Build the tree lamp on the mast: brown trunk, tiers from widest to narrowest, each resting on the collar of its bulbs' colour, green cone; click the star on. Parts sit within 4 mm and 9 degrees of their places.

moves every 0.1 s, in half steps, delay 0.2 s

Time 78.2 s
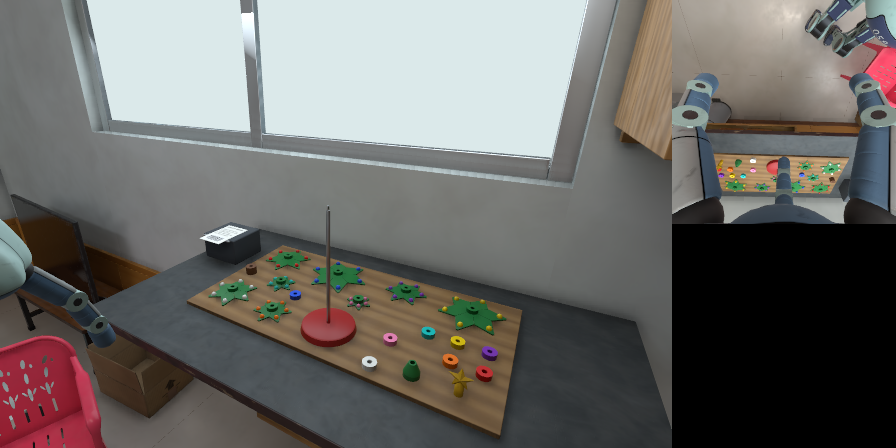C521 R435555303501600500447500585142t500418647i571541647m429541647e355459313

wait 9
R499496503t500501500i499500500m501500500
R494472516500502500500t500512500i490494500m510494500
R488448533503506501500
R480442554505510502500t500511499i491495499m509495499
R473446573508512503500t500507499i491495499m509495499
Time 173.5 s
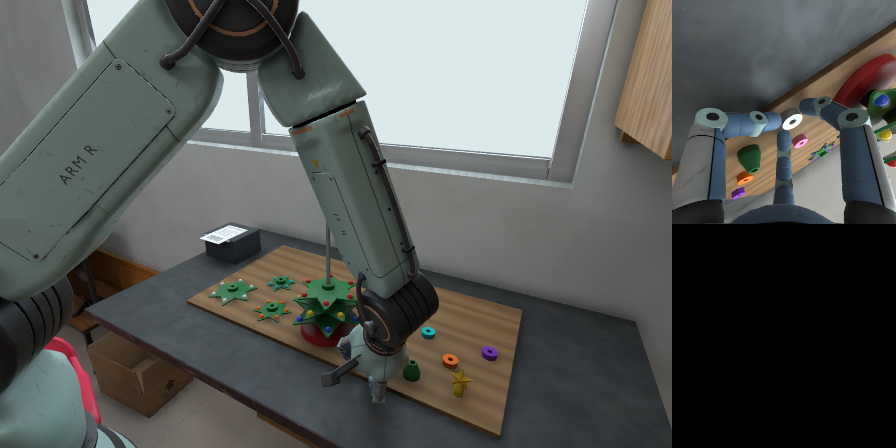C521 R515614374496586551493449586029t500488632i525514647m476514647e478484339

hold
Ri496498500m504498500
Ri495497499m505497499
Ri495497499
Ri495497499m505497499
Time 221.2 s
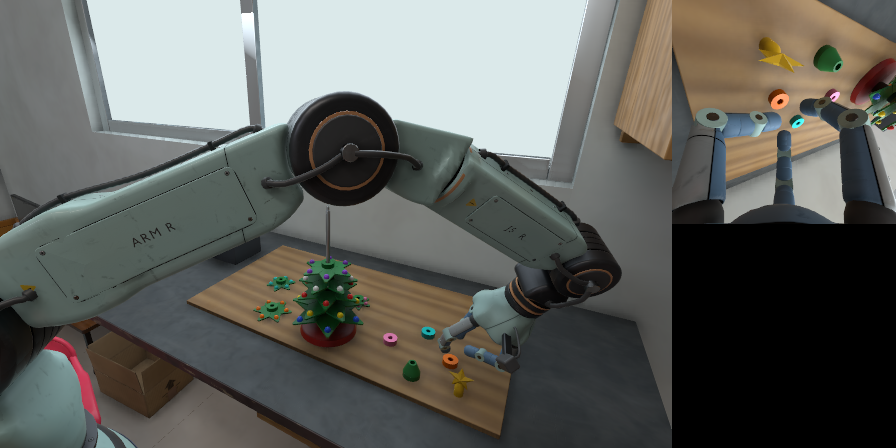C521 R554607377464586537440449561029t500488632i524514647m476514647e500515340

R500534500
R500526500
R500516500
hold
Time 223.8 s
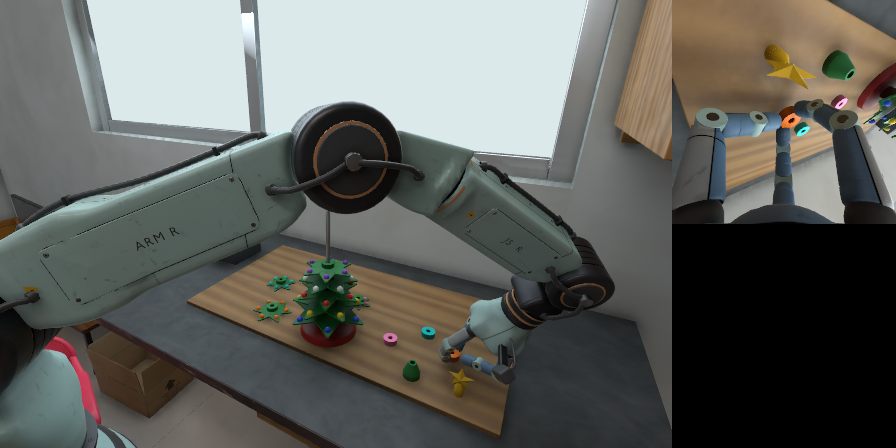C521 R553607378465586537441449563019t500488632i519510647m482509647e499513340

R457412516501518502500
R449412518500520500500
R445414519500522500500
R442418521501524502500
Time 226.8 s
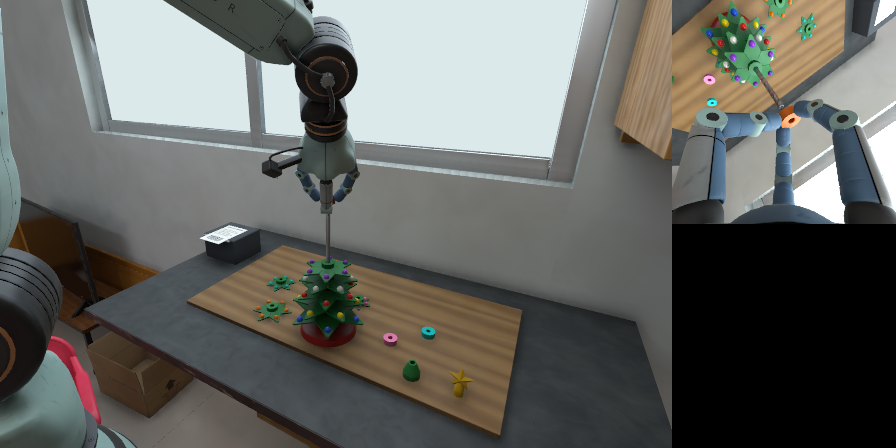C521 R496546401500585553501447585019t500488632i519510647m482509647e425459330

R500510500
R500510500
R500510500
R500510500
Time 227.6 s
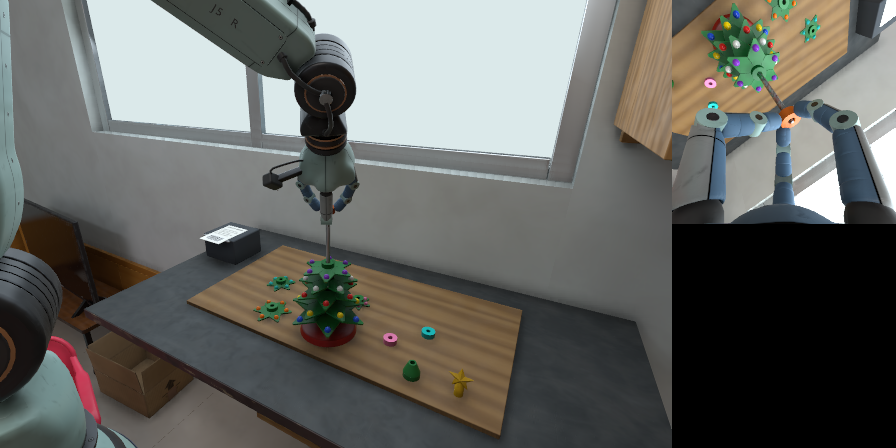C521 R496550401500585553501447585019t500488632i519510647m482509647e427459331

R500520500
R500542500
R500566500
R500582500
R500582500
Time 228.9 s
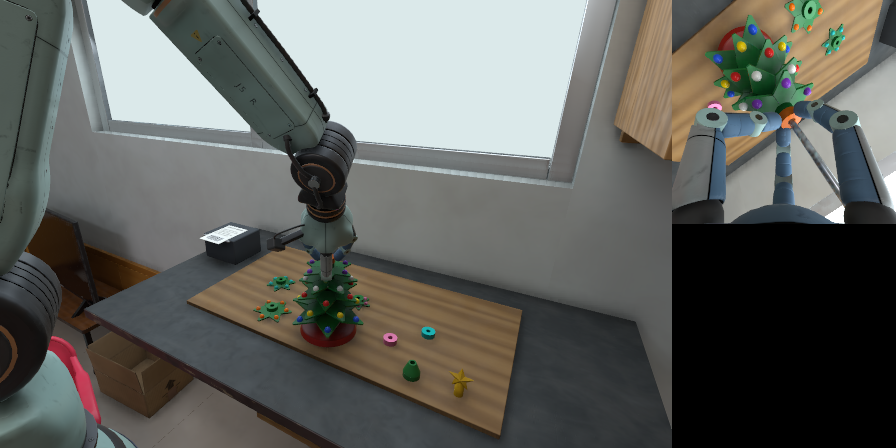C521 R496575401500585553501447585020t500488632i518510647m482510647e440463338

hold
Rm497502499
Ri505502500m496502500
Ri503502501m497502501
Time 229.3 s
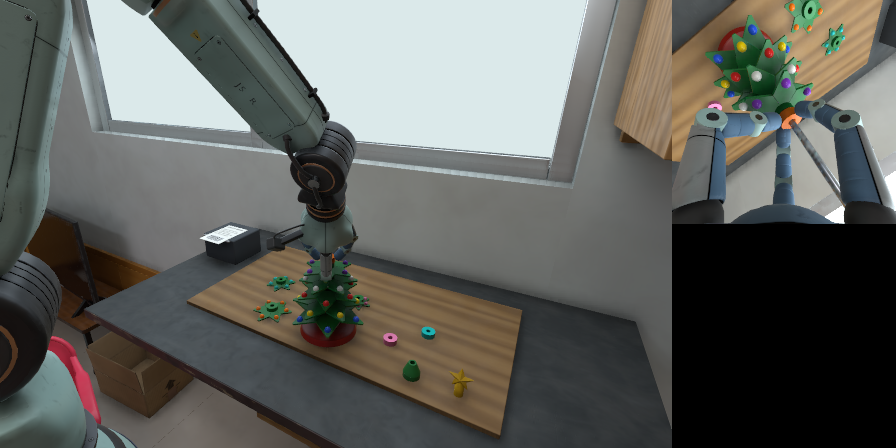C521 R496575401500585553501447585023t500488632i520512646m479511646e440463338

hold
Ri501501500m499501500
Rm499501500
hold
hold
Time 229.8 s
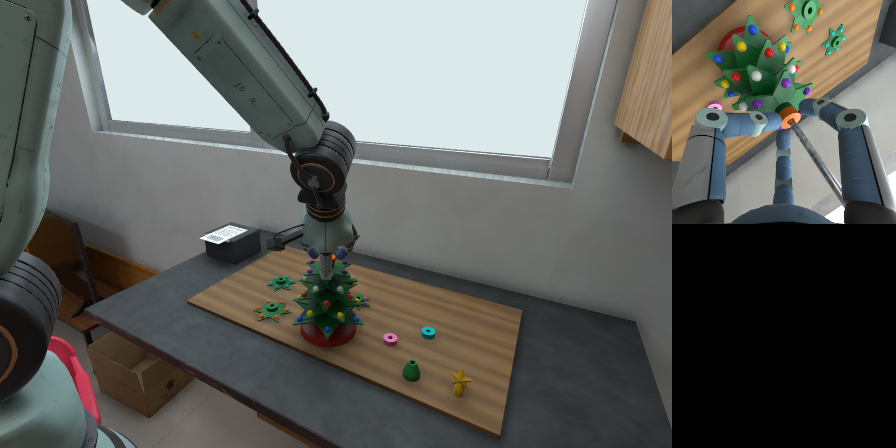C521 R496575401500585553501447585029t500488632i524514647m476514647e440463338

R501492493
R499482483500502500500
R492470477497506499500
R483462477496512500500
R469460483496522500500
R457460492494530501500
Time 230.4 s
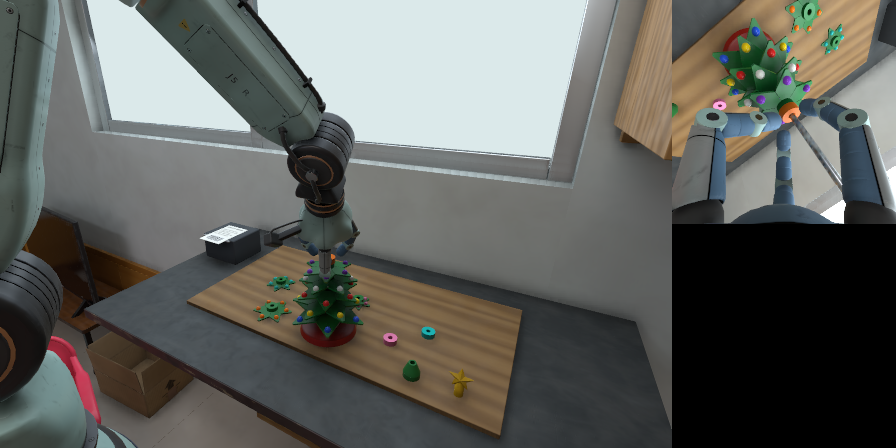C521 R495570397503585552504448585029t500488632i524514647m476514647e432460334

R451468502494534502500
R451480513494534502500
R456492519496532502500
R460500519496528502500
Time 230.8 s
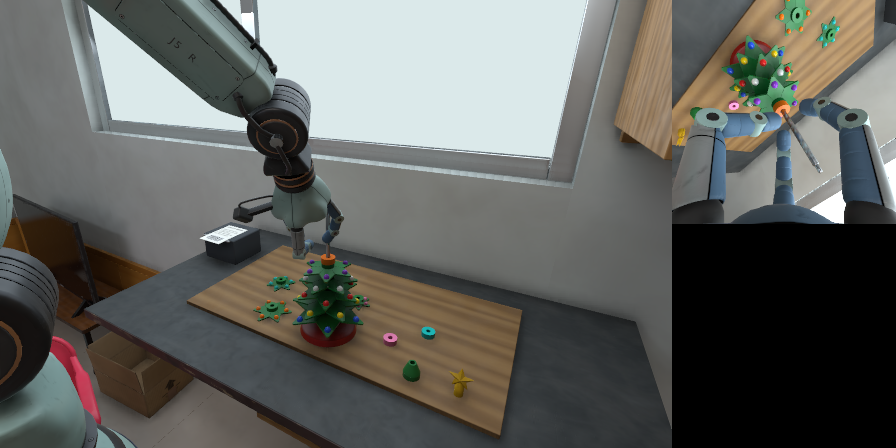C521 R486563396513587547523451584029t500488632i524514647m476514647e419458325

R467506519496526502500
R469512520498524501500
R472514521500522500500
R476516519500522500500
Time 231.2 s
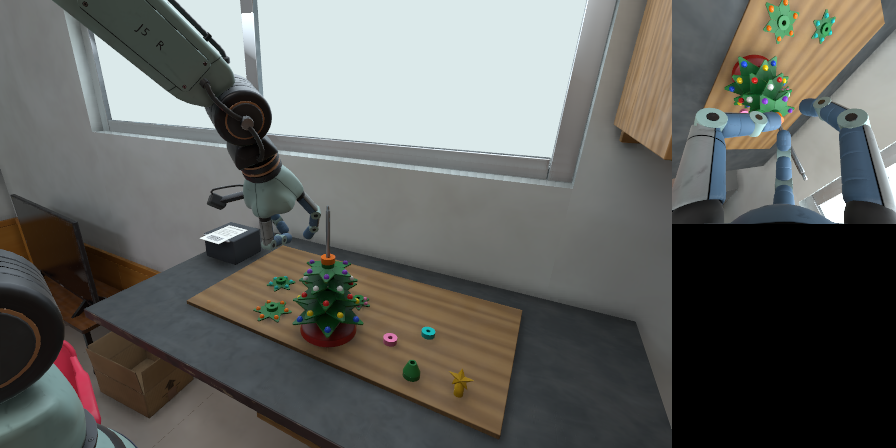C521 R478563400522588541540453579029t500488632i524514647m476514647e417458321

R478520518500520500500
R479524518500518500500
R482524519500518500500
R482526519501518502500
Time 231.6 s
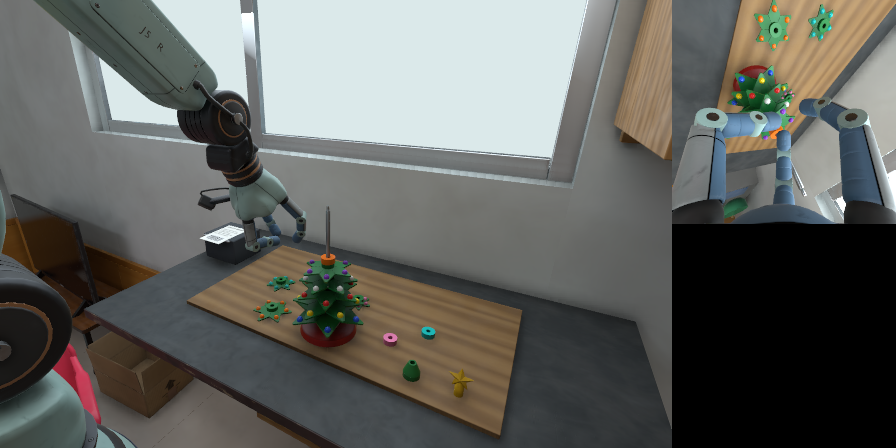C521 R473567404528588538551453572029t500488632i524514647m476514647e420458323

R482530519500518500500
R483534516502516499500
R484536518502516499500
R484538518502518499500
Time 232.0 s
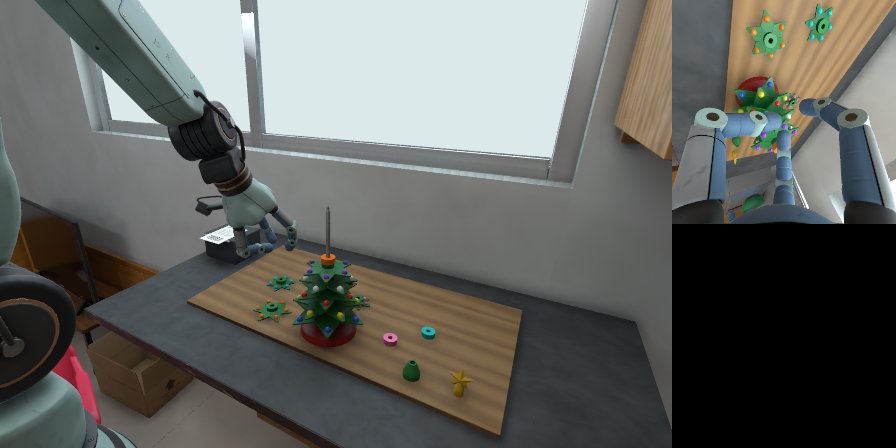C521 R469573408532589534560453565029t500488632i524514647m476514647e424459330

R485544520502518499500
R485550520504518498500
R484556522503518497500
R484562522503518497500
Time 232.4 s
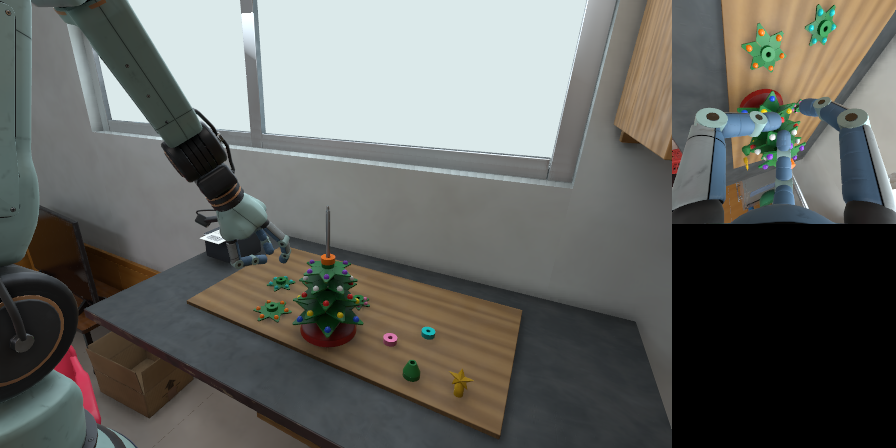C521 R465582412537588530568453556029t500488632i524514647m476514647e428461341

R484566524503518497500
R485566522503518497500
R487554516504514498500
R491540510504510498500
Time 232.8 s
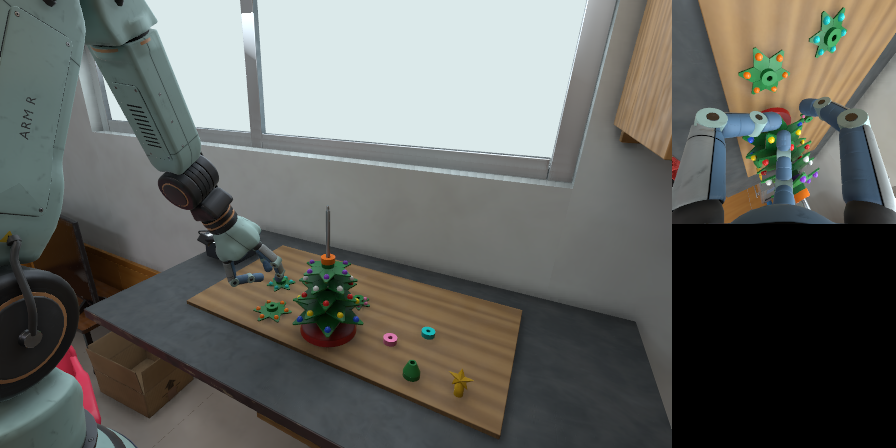C521 R462594417542587527573450548029t500488632i524514647m476514647e430466355

R496522506
hold
hold
hold
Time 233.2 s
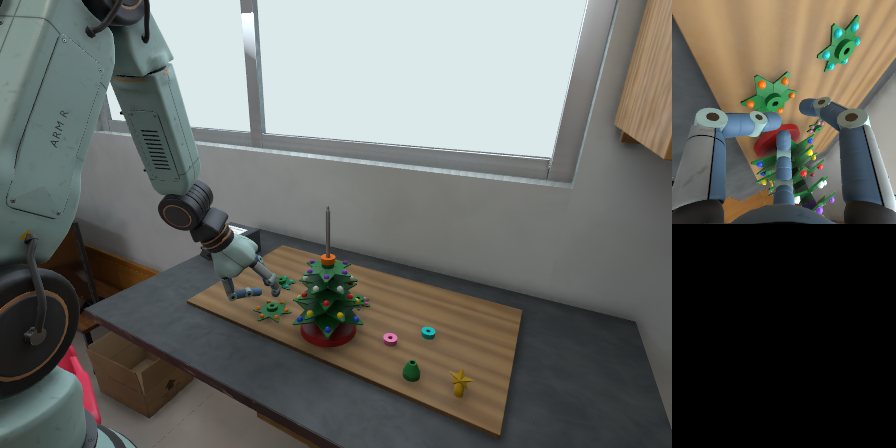C521 R461604419545586525575448541029t500488632i524514647m476514647e430472366

hold
R501514493500502500500
R502526490
R501536493
R500536496
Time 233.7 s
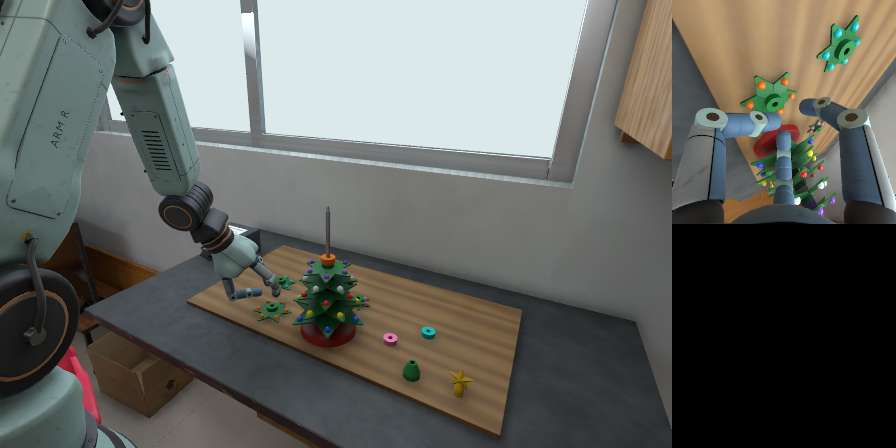C521 R461606418545586524576449540029t500488632i524514647m476514647e431473368

R499530498
R500520500
R500510500
hold
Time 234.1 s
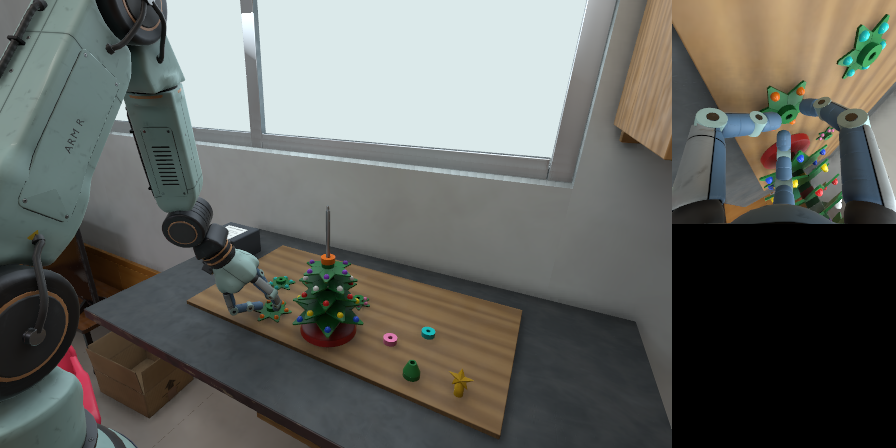C521 R461612418545586524576449540029t500488632i524514647m476514647e432477374

hold
R500500500
R500502500
hold
hold
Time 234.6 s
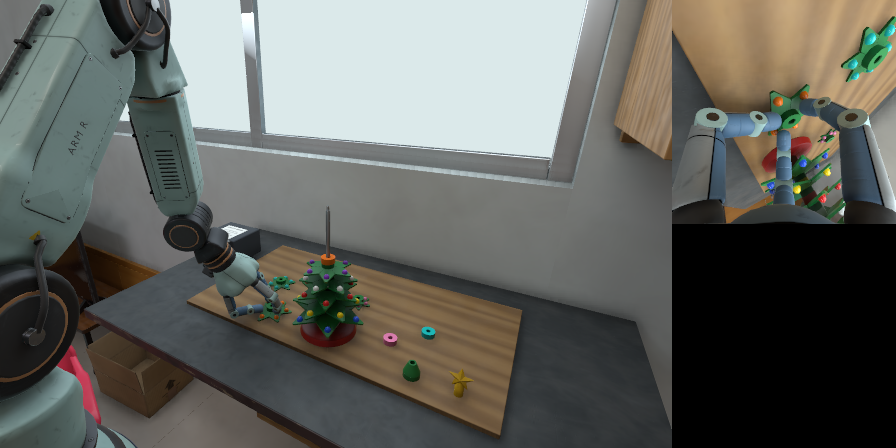C521 R461613417545586524576449540029t500488632i524514647m476514647e432477374

hold
Ri497498501m503499501
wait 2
Ri496498499m504498499
Ri496498499m505497499
Ri496497499
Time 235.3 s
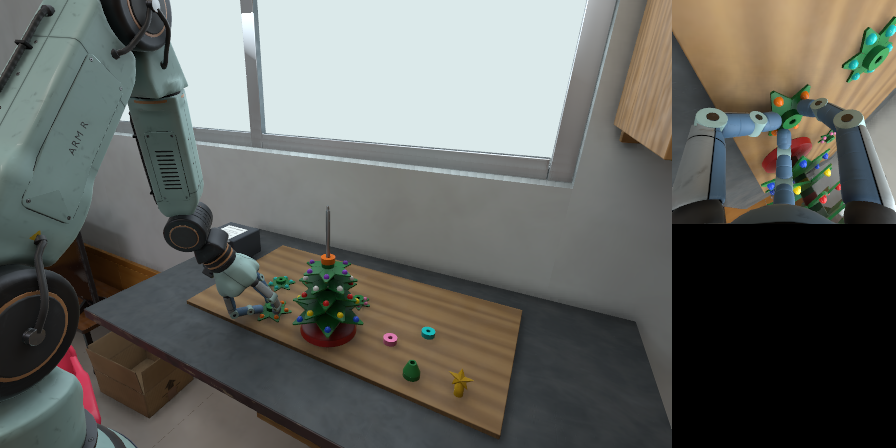C521 R461613417545586524576449540025t500488632i521512648m478513648e432477374

Ri496498499m503498499
Ri497498500m504498499
Ri497498500m505497499
Ri497497500
Ri496497499m506497498
Ri495496498
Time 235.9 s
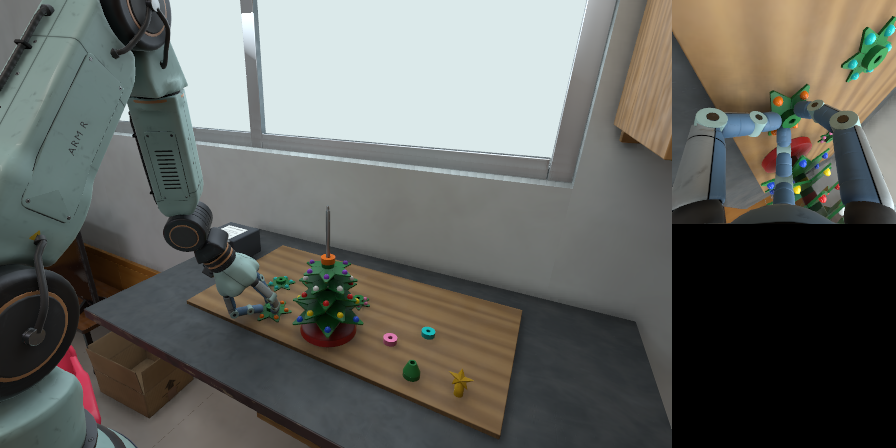C521 R461613418545586525576448540019t500488632i518510647m482510648e432477374

Rm506498498
hold
R499504498
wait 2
R500500500
R500494500
R500480500
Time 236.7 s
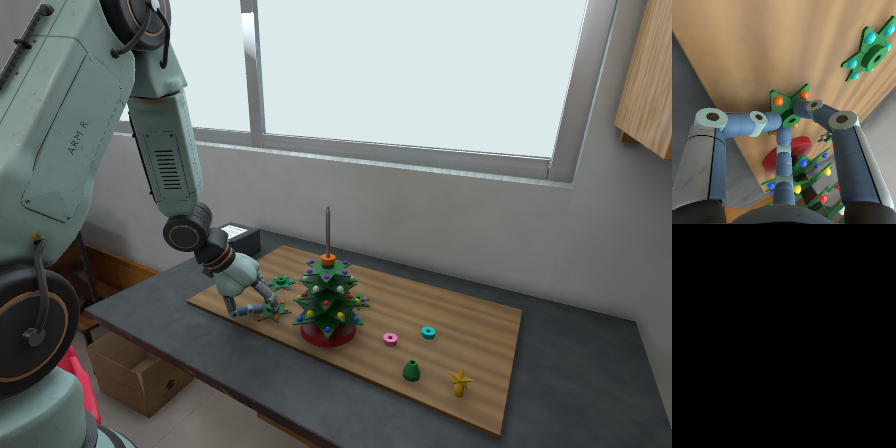C521 R461613417545586525576448540019t500488632i518510648m482510648e432477374

R502466499
R502446499500498500500
R504428498500494500500
R507412497498490501500
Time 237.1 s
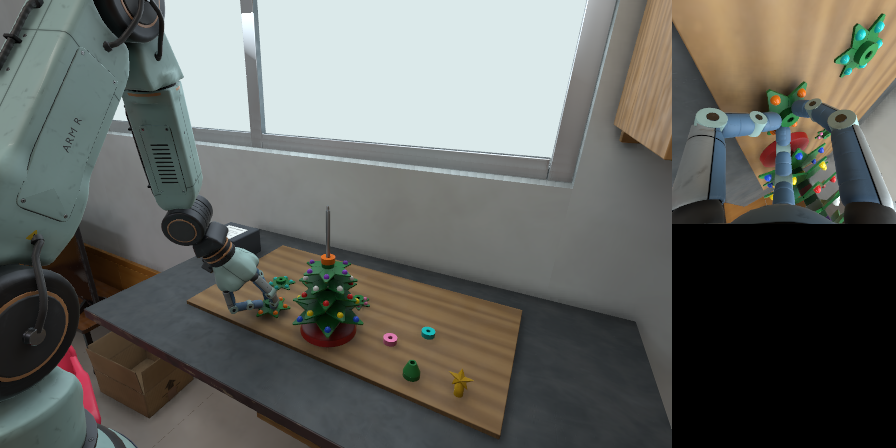C521 R461608417545586525576448541018t500488632i518508647m483509647e431472367

R511408495498488501500
R514412496498486501500
R515420495498484501500
R516426497498482501500
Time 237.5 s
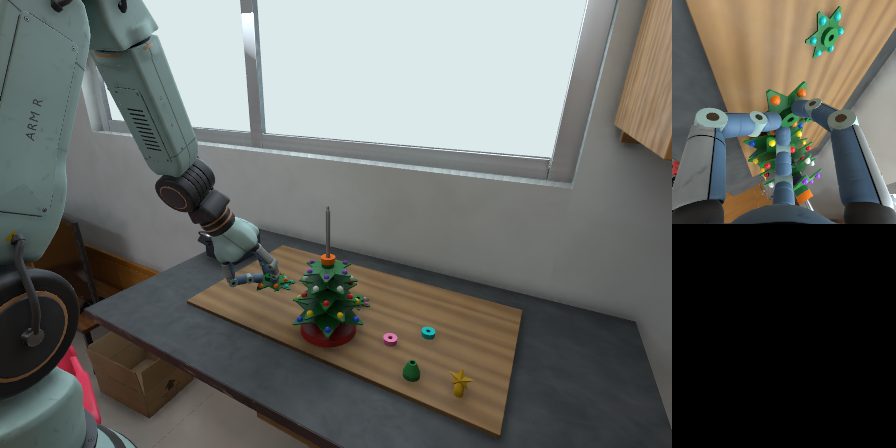C521 R463589417543586528572449546018t500488632i518508647m483509647e428463348

R515434495500480500500
R517438495500480500500
R519446494498480501500
R519452494498480501500
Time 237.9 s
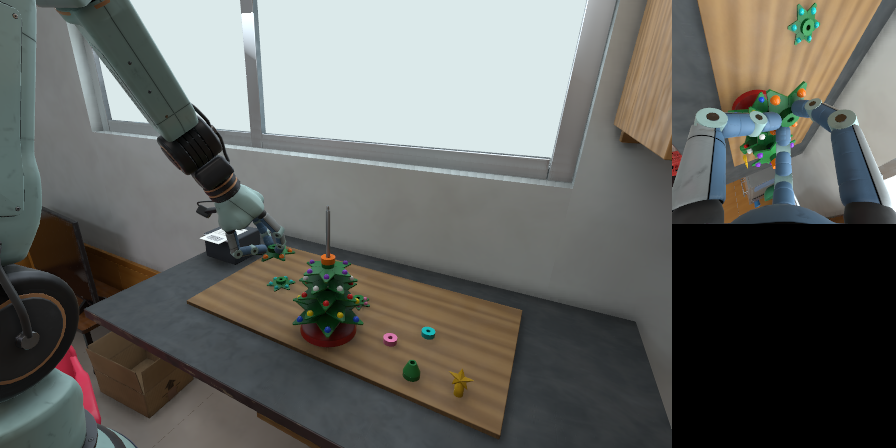C521 R466573416538586534566449556018t500488632i518508647m483509647e425459333

R517454495498480501500
R517458493498480501500
R518460492500480500500
R519462494500480500500
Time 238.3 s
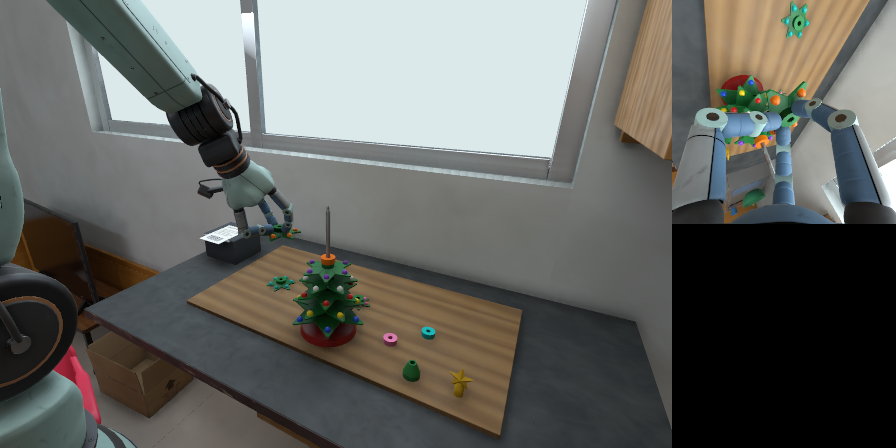C521 R470562415533587538557450565018t500488632i518508647m483509647e422458325

R521464493499478498500
R523464492499476498500
R524464490500476500500
R528466488500474500500
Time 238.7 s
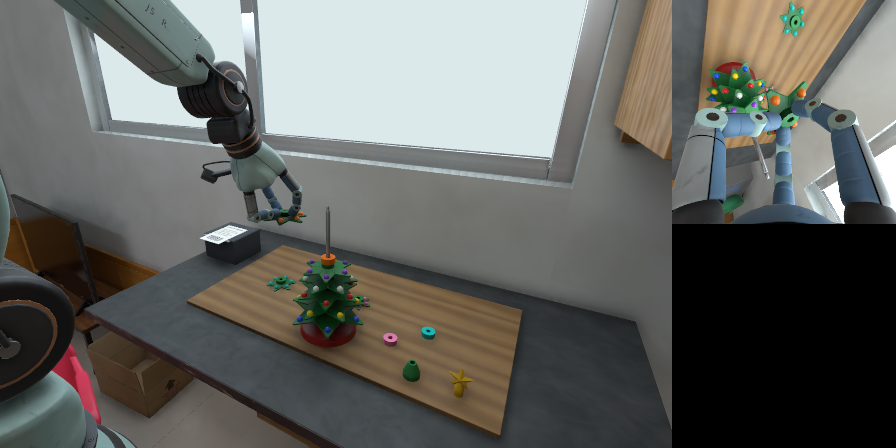C521 R474555413528586542548450572018t500488632i518508647m483509647e419458321

R531466486500470500500
R534468483500468500500
R538472481500466500500
R544478476502464499500
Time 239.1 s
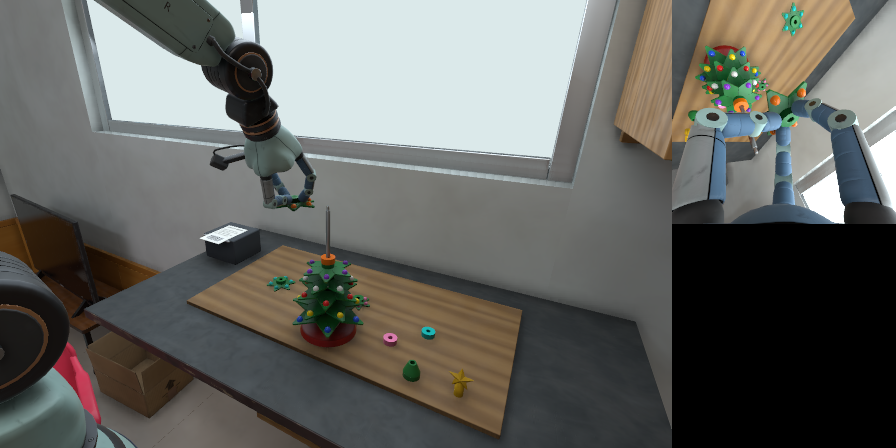C521 R480546410518586547530449581018t500488632i518508647m483509647e417458321

R546484476502464499500
R545494474502468499500
R543504475504472500500
R536510478503478501500
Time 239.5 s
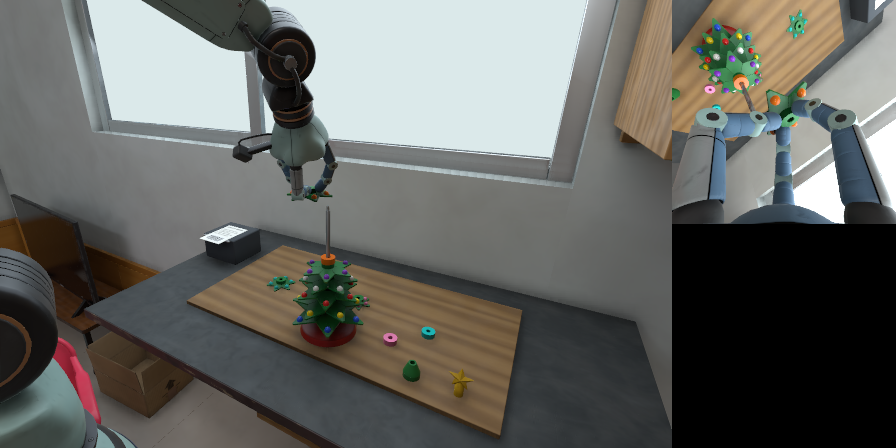C521 R489542405505586551508449585018t500488632i518508647m483509647e421458327

R528512484502484499500
R514508492
hold
hold
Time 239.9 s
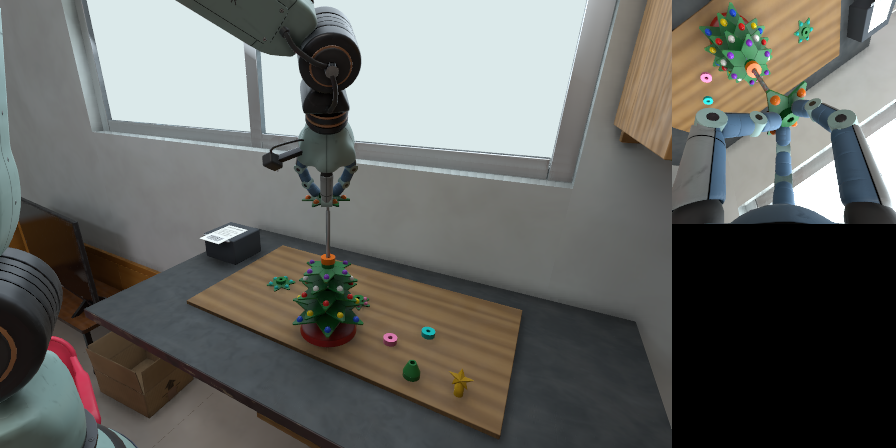C521 R496544401497585553496447584018t500488632i518508647m483509647e426459330

hold
R501504502
R499508503
R499510503
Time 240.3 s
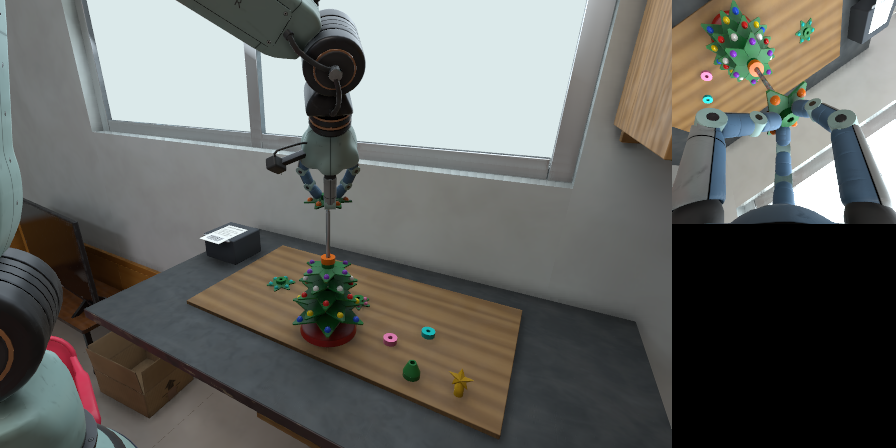C521 R496544401498585553496447585018t500488632i518508647m483509647e426459330

R500510500
R500512500
R500512500
R500510500
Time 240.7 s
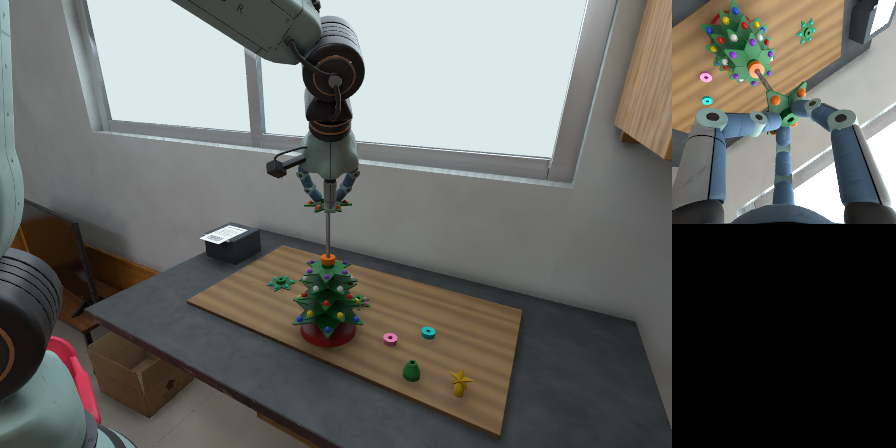C521 R496546401497585553496447585018t500488632i518508647m483509647e427459331

R500510500
R500512500
R500510500
R500506500
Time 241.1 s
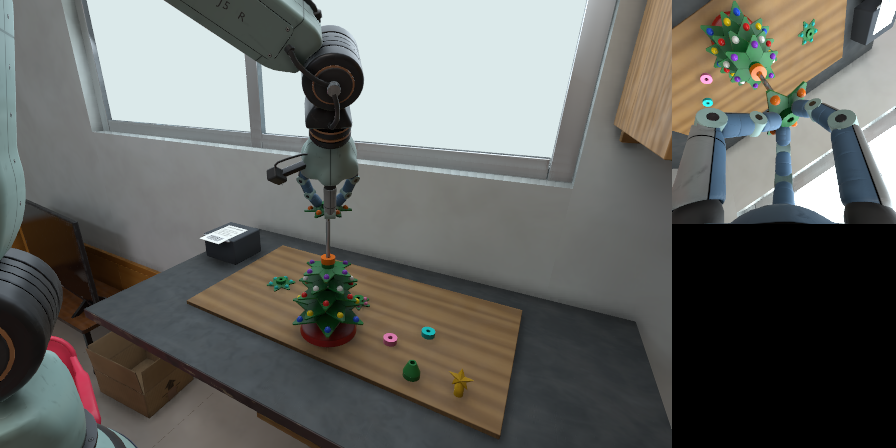C521 R496549401498585553496447585018t500488632i518508647m483509647e428459331

hold
hold
hold
R500518500
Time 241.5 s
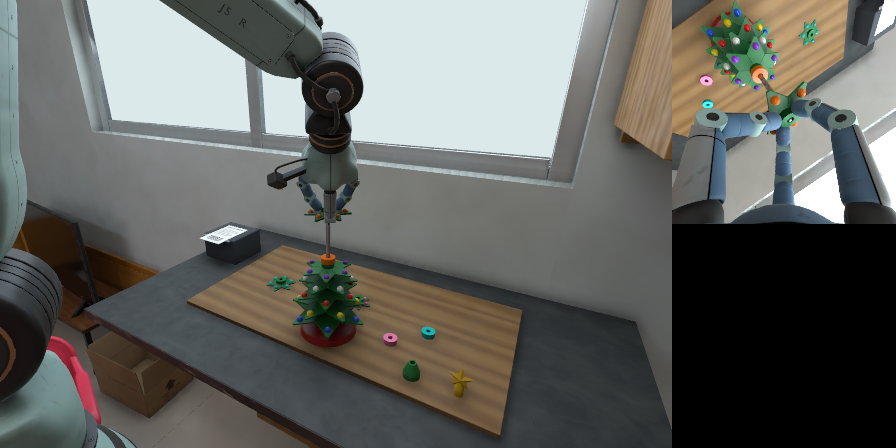C521 R496550401498585553496447585018t500488632i518508647m483509647e428459332

R500538500
R500558500
R500572500
R500572500
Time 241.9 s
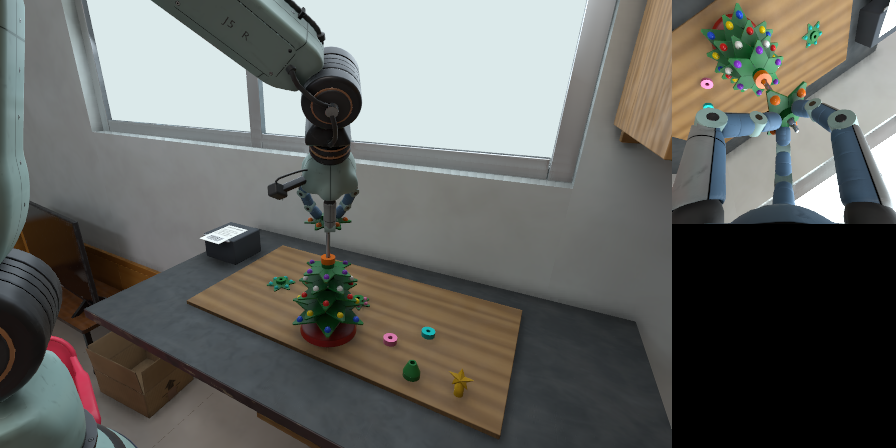C521 R496557401497585553496447585018t500488632i518508647m483509647e432460333

R500558500
R499542498
R500526500
hold
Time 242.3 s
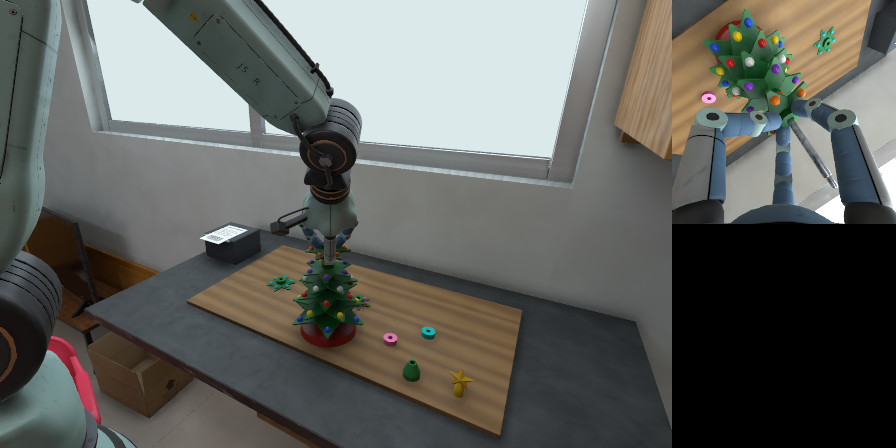C521 R496570401498585553496447585018t500488632i518507647m483509647e438462337

R500502500
hold
hold
Ri503501500m497501500
R500500500
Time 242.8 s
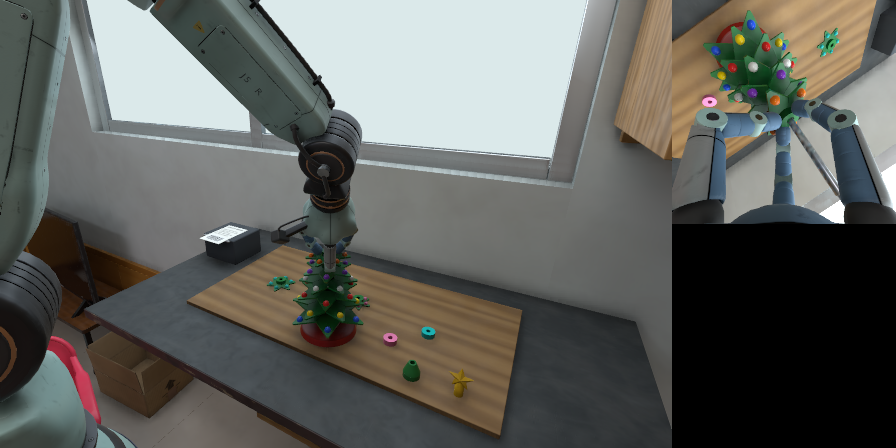C521 R496572401498585553496447585018t500488632i518507647m483509647e439462337

Ri502502500m498502500
Ri502502499m498502499
Ri502503499m498502499
Ri502503499m498502499
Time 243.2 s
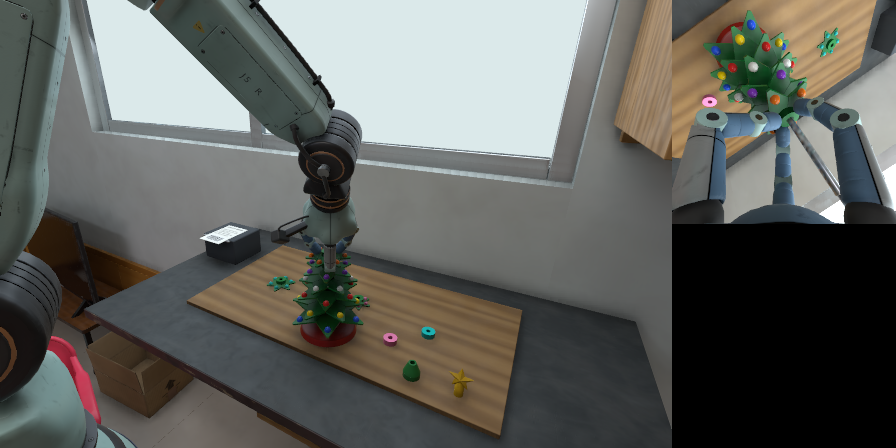C521 R496572401498585553496447585022t500488632i521509647m480510647e439462337

Ri503504500m497503500
Rm496503500
hold
Ri501501500
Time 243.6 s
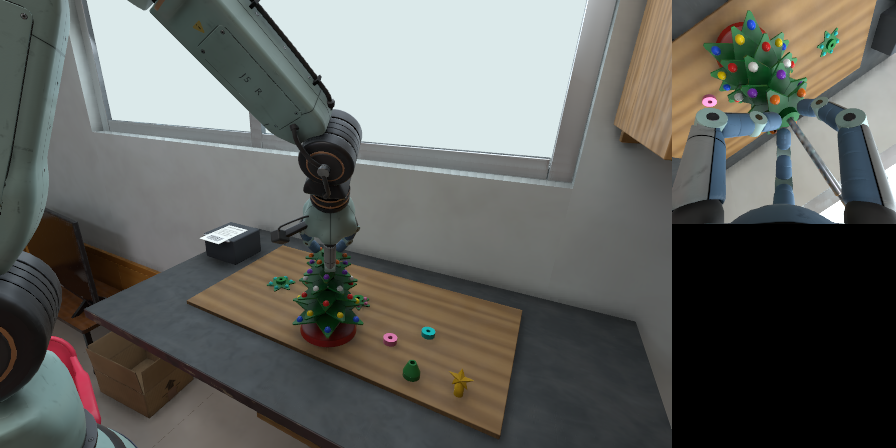C521 R496572401498585553496447585027t500488632i524513646m477513646e439462337

hold
hold
R504494489
R511488480
R517486475500498500500
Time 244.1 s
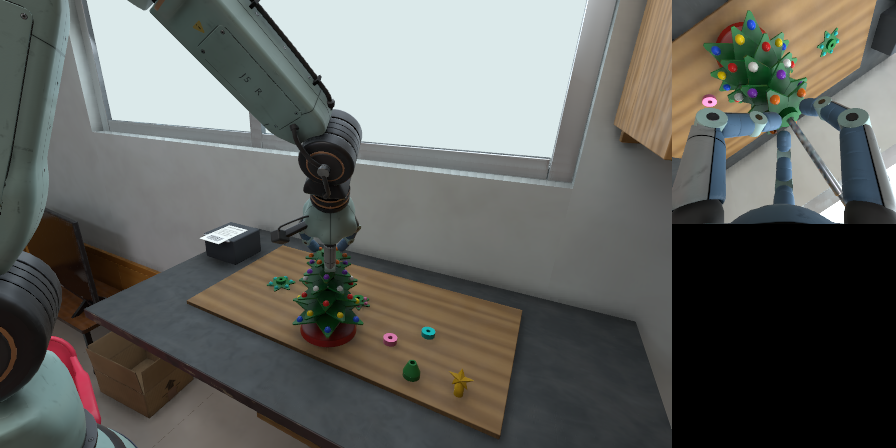C521 R497571401498585553496447585029t500488632i525514646m475514646e439462337

R524486474
R535490476
R547498484500498500500
R566514495498496501500
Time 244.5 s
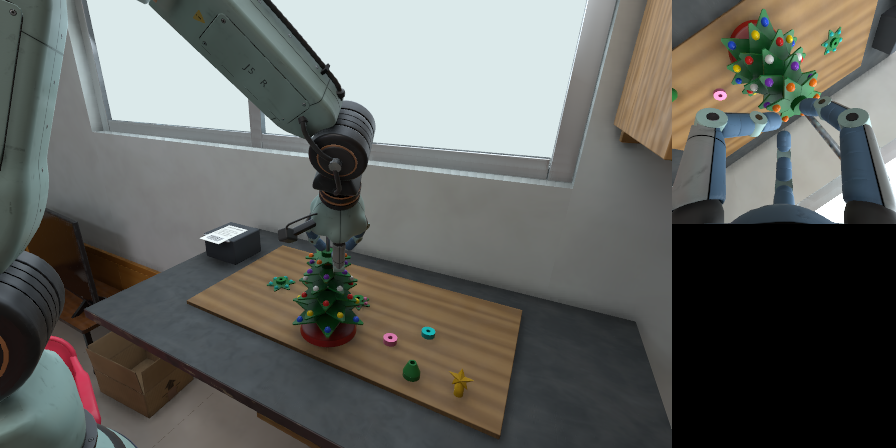C521 R502568395497585553495447585029t500488632i525514646m475514646e440462336

R583530505498494501500
R588546512500494500500
R586556513500494500500
R581564511499496498500
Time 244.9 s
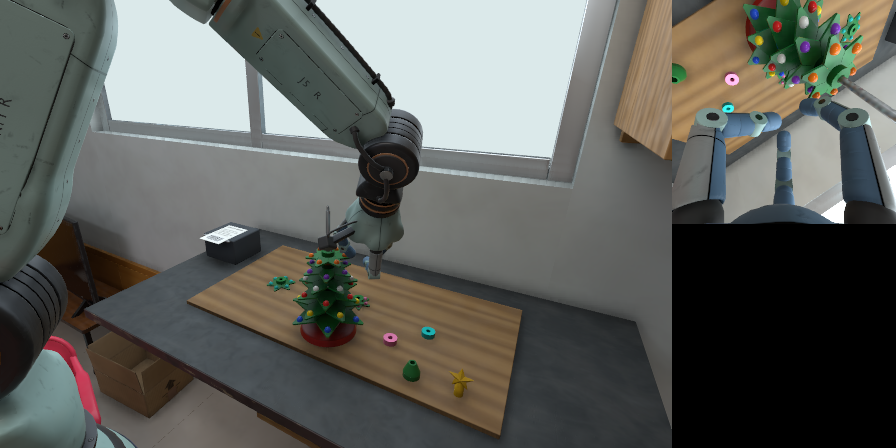C521 R516573395495585552492448585029t500488632i525514646m475514646e451467339

R576570509499496498500
R571576504499496498500
R568578501499496498500
R558572499
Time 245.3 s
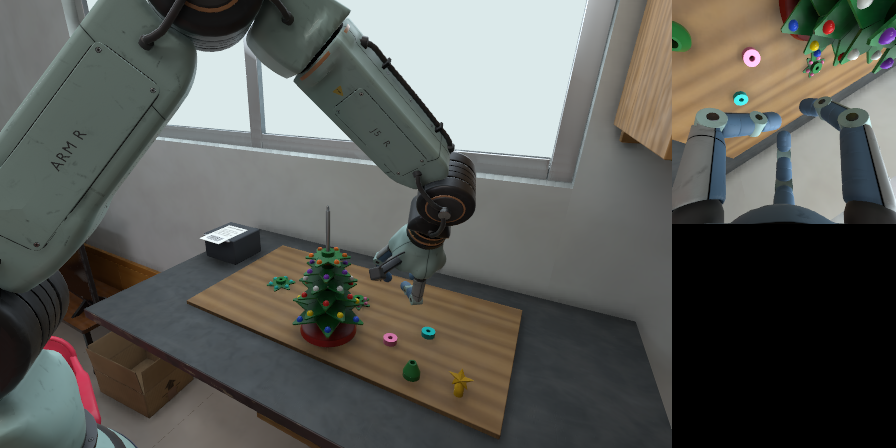C521 R535589397492586551488448585029t500488632i525514646m475514646e474482345

R549564498499498498500
R536550497
R525536498
R511518500502500499500
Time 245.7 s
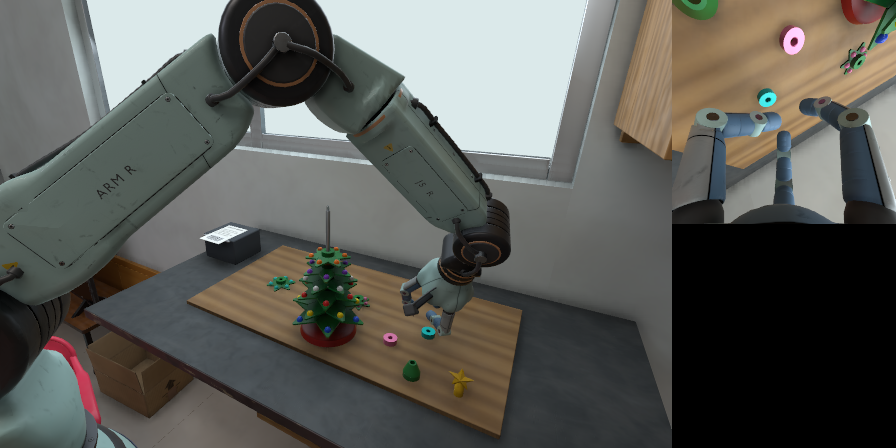C521 R546603396491586550486449585029t500488632i525514646m475514646e486495346

hold
R500500500
hold
R500502500
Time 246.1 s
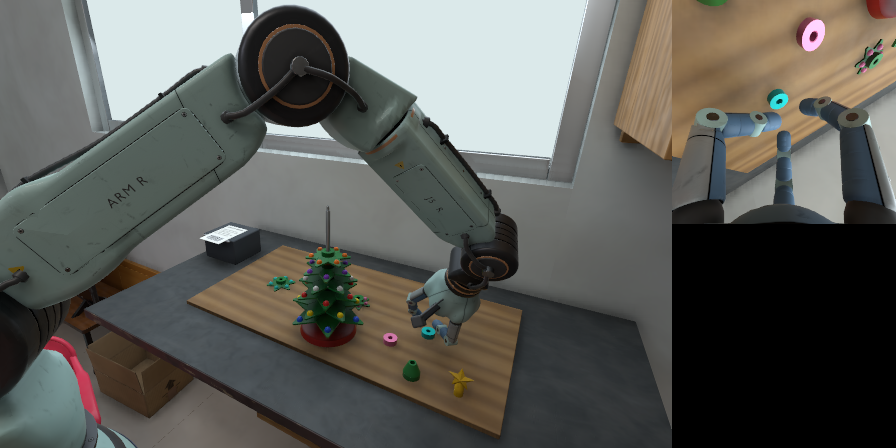C521 R547605396491586551486448584029t500488632i525514646m475514646e487497346

R499512498
R497524499
R497534499
R500534500
R500528500
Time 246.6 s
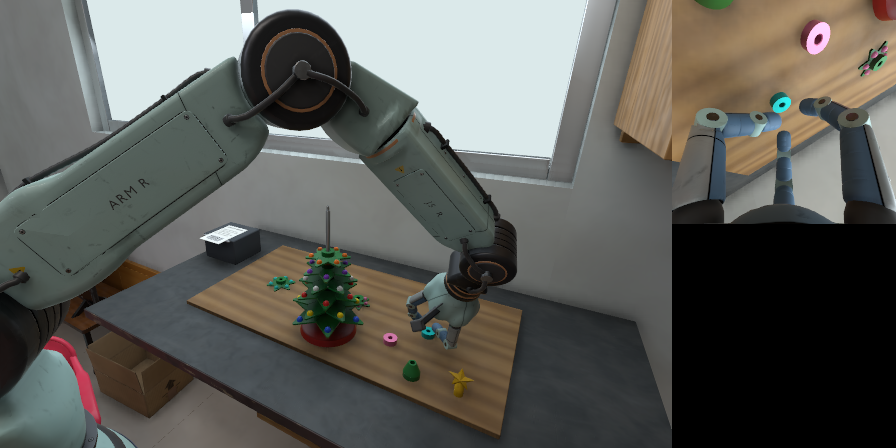C521 R547609396491586551486448584029t500488632i525514646m475514646e489499347

R500520500
R500510500
R500504500
hold
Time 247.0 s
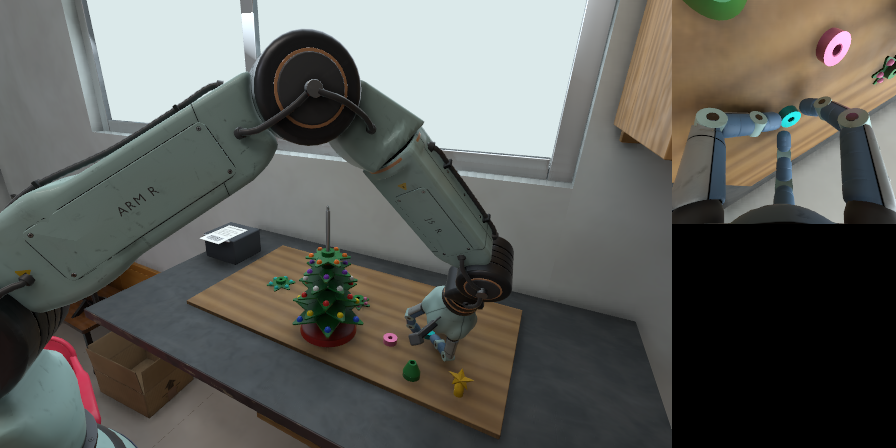C521 R547614396491586551486448584029t500488632i525514646m475514646e491502347

hold
Ri497499501m503498501
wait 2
Ri496498500m504498500
Ri495497500m505498500
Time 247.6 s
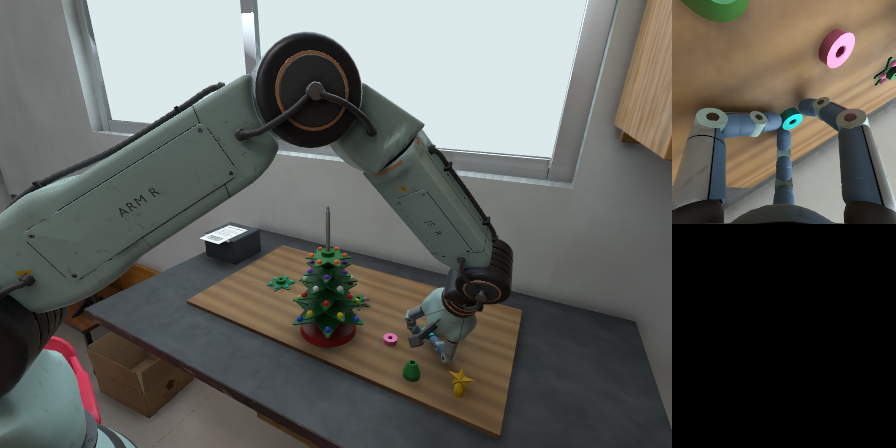C521 R547615396491586551486448584027t500488632i523513647m477513647e491502347

Ri495497499m505498499
Ri495497499m505497499
Ri494497498m506497498
Ri493497497m507497498
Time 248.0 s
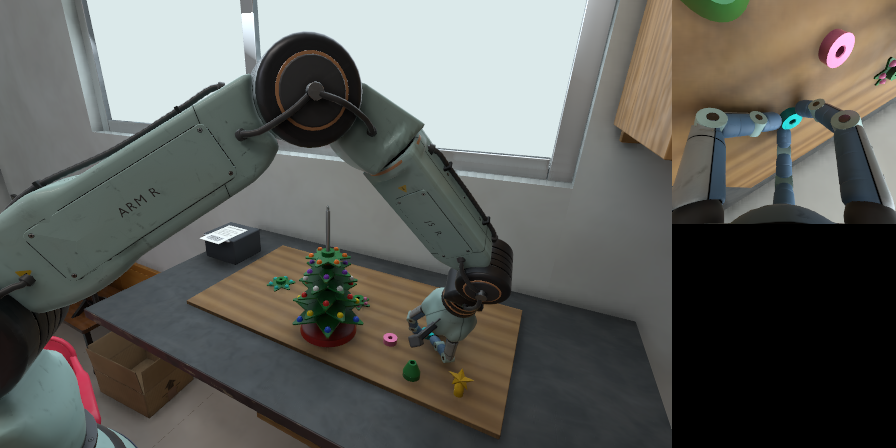C521 R547614396491586551486448584022t500488632i520511648m480511648e491502347

Ri492498497m508497497
Ri491499497m508498497
Ri491501497
hold
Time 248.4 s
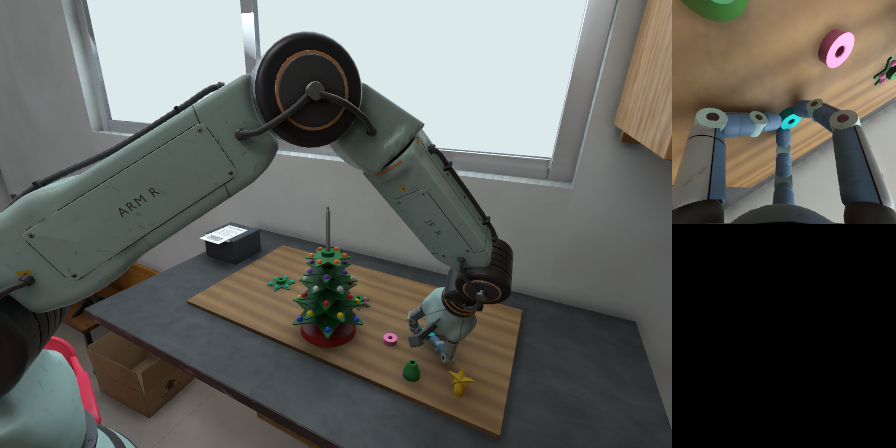C521 R547614396491586551486448584020t500488632i519509647m481510647e491502347

R500496500
R500492500
R500480500
R497468499
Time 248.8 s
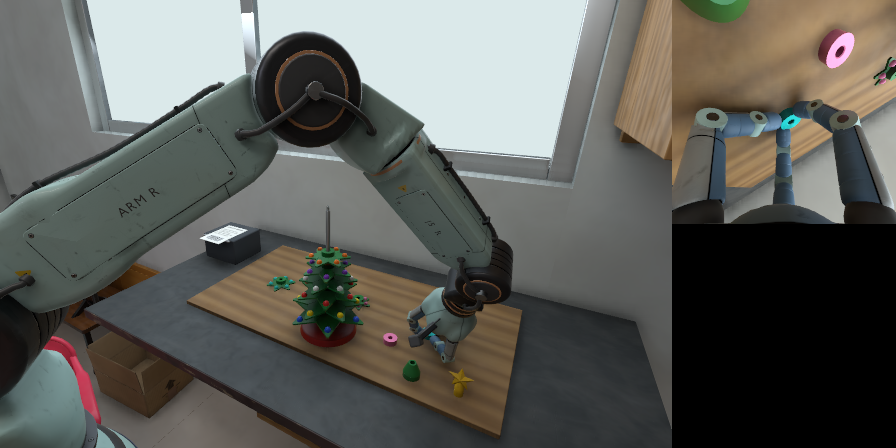C521 R547614396491586551486448584020t500488632i518510647m480510647e490502347

R491448500
R486432502500498500500
R476418504500496500500
R465412504500494500500
